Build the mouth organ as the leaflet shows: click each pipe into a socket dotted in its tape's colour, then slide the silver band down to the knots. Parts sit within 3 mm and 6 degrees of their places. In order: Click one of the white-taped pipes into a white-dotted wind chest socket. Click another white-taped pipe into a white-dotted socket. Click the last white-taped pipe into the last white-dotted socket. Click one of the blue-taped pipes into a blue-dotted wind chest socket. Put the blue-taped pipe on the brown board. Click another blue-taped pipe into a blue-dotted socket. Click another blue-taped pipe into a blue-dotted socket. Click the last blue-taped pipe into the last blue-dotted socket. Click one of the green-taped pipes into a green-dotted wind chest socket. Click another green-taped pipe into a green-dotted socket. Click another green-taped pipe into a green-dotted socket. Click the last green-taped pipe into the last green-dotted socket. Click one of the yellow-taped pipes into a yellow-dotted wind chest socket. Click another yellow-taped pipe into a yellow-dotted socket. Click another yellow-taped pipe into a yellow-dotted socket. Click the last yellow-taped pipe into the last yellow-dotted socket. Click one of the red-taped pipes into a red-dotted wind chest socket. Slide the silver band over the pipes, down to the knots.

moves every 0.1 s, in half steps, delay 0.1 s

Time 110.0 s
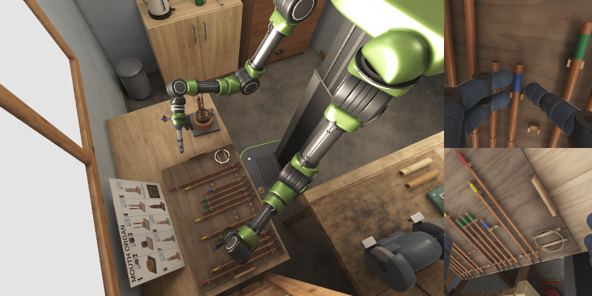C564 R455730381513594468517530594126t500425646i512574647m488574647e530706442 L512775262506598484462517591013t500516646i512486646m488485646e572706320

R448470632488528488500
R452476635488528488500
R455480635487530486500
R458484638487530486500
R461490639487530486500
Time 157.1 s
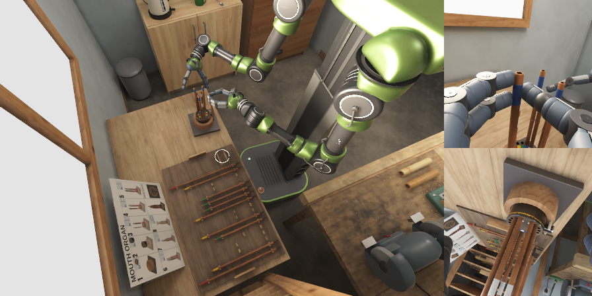C564 R463744466501573432582539543126t500425646i512574647m488574647e549712465 L488710423404503528528499596004t500510645i512489646m488489646e607713341

L504502522500504509500
hold
L504500503501502502500
hold
hold
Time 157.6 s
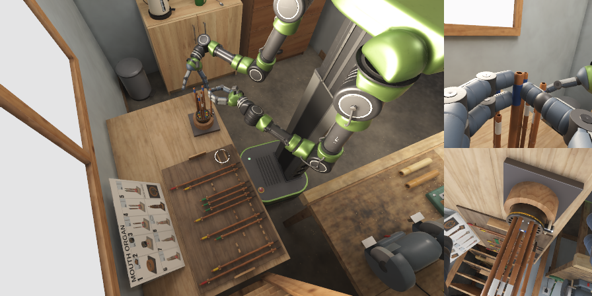C564 R463744466501573432582539543126t500425646i512574647m488574647e550712465 L488711427405499530530500595004t500510645i512489646m488489646e606713342

hold
hold
L489498496
L478500495
L468500493
L466502494
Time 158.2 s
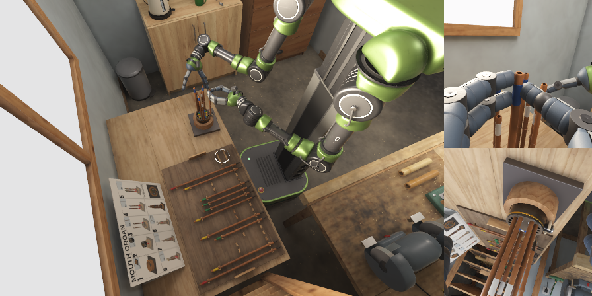C564 R463744466501573432582539543126t500425646i512574647m488574647e550712465 L486711427405499530530500595004t500510645i512489646m488489646e604714343

L471500494
L478502495
L489504496
L496504497
L501504497
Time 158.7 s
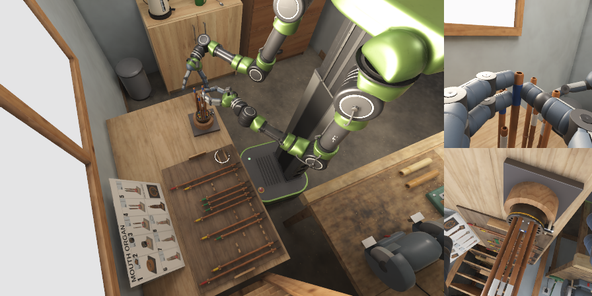C564 R463744466501573432582539543126t500425646i512574647m488574647e550712465 L481712426405499530530500595004t500510645i512489646m488489646e601714346

hold
L502500499
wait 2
L502500499
L502502499
L502506499
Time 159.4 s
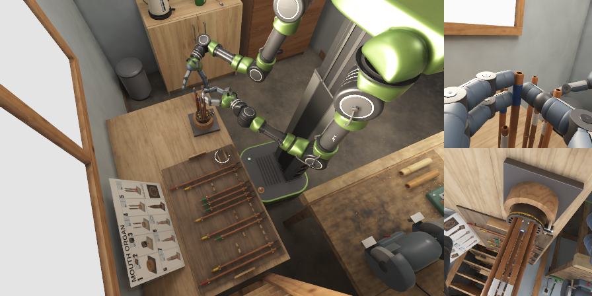C564 R463744466501573432582539543126t500425646i512574647m488574647e550712465 L480712426405499530530500595004t500510645i512489646m488489646e601714346

L504508498
hold
L504504498
hold
hold
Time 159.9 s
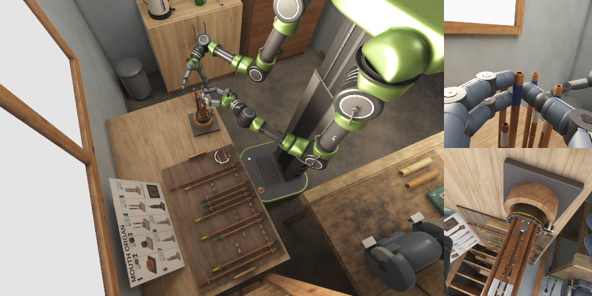C564 R463744466501573432582539543126t500425646i512574647m488574647e550712465 L480714426405499530530500595004t500510645i512489646m488489646e601714346

hold
L502508499
L499516498499500498500
L497524499
L495526498500500496500
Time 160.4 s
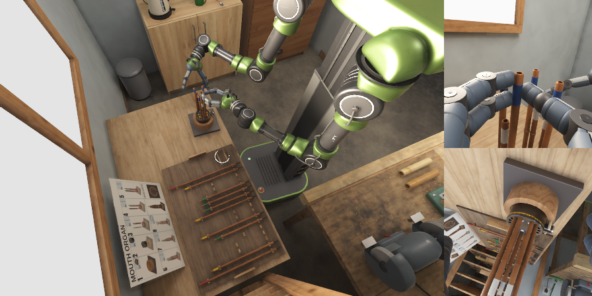C564 R463744466501573432582539543126t500425646i512574647m488574647e550712465 L480716426405499530530500595004t500510645i512489646m488489646e601714346

L495524498
L497516499
hold
hold
L504500498
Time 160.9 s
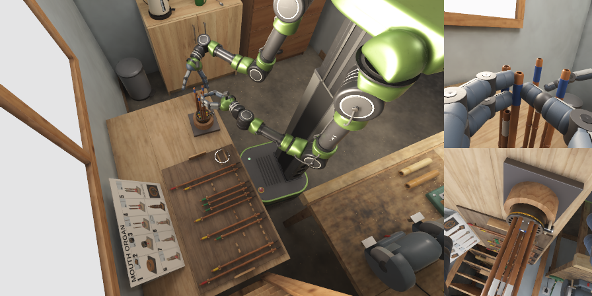C564 R463744466501573432582539543126t500425646i512574647m488574647e550712465 L479719426405501530530500595004t500510645i512490646m488489646e600714346

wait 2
Lt500494498i500506498m500507498
L502498499t500499500i500501500m500501500
L502496499t500501500i500498500m500498500
L502492499499500498500t500503500i500497500m500497500
L503478501497500488500t500504499i500496499m500496499
L501462502493500477500t500505500i500496500m500496500
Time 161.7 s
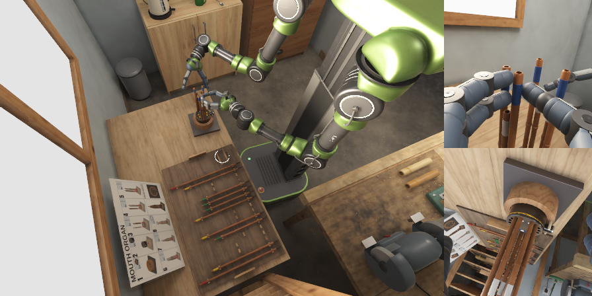C564 R463744466501573432582539543126t500425646i512574647m488574647e550712465 L479718426405503530530500595010t500513645i512486646m488486647e600714346

L499446503490500465500t500504500
L496440500488500457500
L496442500485498452500t500502500
L498454505484496450500
L503468512487496460500
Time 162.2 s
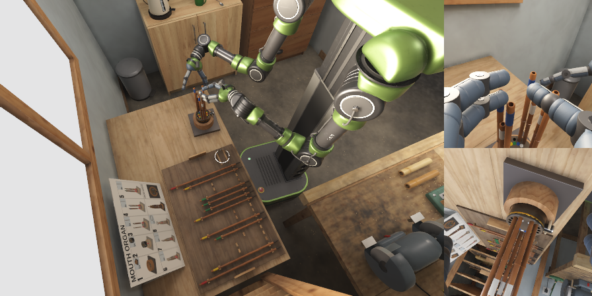C564 R463744466501573432582539543126t500425646i512574647m488574647e550712465 L478708428410531530531500595017t500518645i512484647m488483647e594714350

L508482516
L509496514497498488500
L508508507
L506516504
L504526500
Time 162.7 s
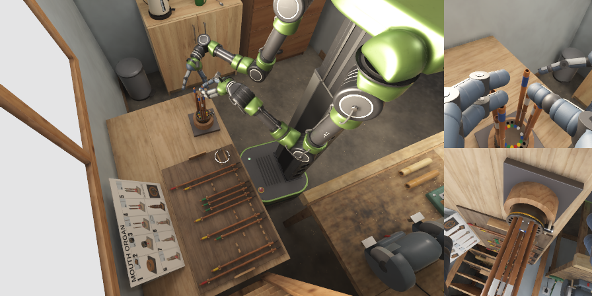C564 R463744466501573432582539543126t500425646i512574647m488574647e550712465 L479708430413542527529500596018t500518645i512484647m488483647e590714353

L504528498
L502528499
L504526498
Lm500498501
L504508498m500496501
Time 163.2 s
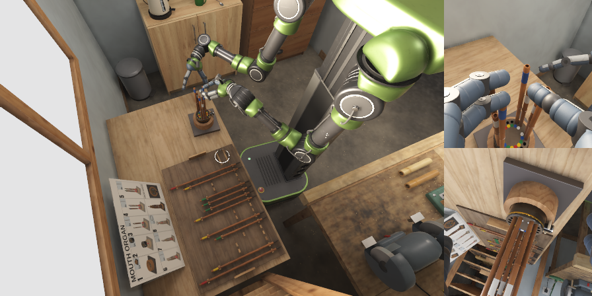C564 R463744466501573432582539543126t500425646i512574647m488574647e549712465 L479710430413541527529500596017t500518645i512484647m488486645e591714352

L502486499m500496502
L502478499m500495502
L500478500m500496502
Lm500499501
Lm500501500
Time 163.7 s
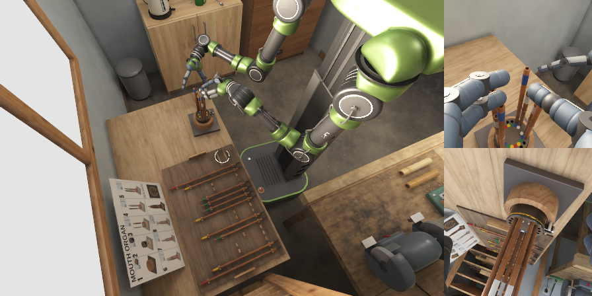C564 R462745466501573432582539543126t500425646i512574647m488574647e549712465 L479708430414543527530500596019t500518645i512484647m488481647e590714353

hold
L504496498
L505496496m500502499
L510490488499500498500t500497499i500503499m500505498
L513488476497498495500t500498500i500502500m500503500
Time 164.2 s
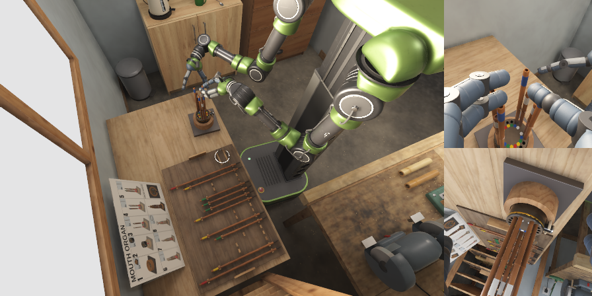C564 R463744466501573432582539543126t500425646i512574647m488574647e550712465 L480707430414542527530500596018t500518645i512484647m488483647e590714353

L509498454494492487500t500496499i500504499m500504499
L500512431491488482500t500491497i500507498m500507498
L488534410490482474500t500498500i500502500m500502500
L478548395488478470500t500495499i500504499m500504499
L472560387488476466500t500505502i500496501m500496501
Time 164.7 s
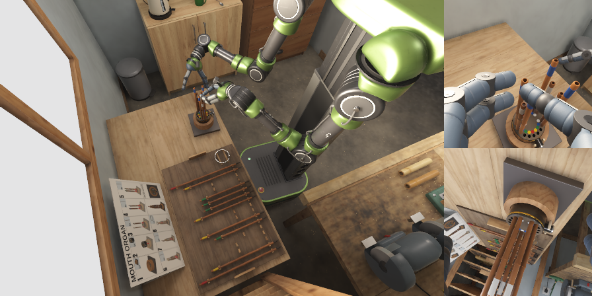C564 R463744466501573432582539543126t500425646i512574647m488574647e550712465 L479711416418555517522502598006t500512644i512489645m488489645e591714352

L472564383488476466500m500496501
L475566381490474465500i500496501
L480568381490474465500t500502501
L484568381490474465500
L488568379491474464500
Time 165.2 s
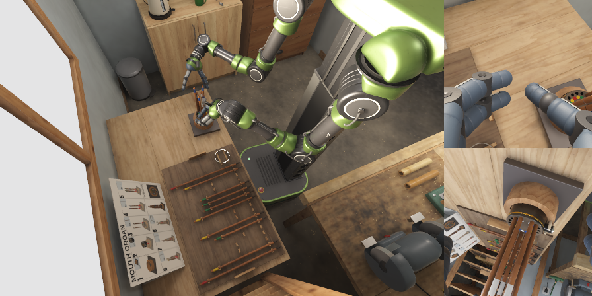C564 R463744466501573432582539543126t500425646i512574647m488574647e550712465 L473725392433574499506506600013t500516645i512486646m488486646e587713351

L492568379494474465500
L494568378494474465500
L499566378496474464500
L503566378496474464500
L509566378498474463500
